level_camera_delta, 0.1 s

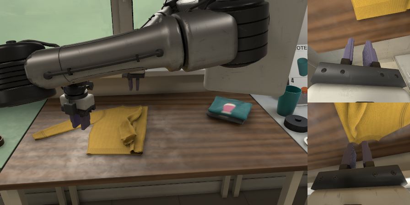R -88 442 1006, 0 100 0, -100 0 3, 18. L -244 441 705, 0 100 0, 94 0 -35, 24. Base. Camera 584, 0 46 89, 100 1 0

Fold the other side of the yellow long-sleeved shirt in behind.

R498500488500496500500 L500500500 B511503480
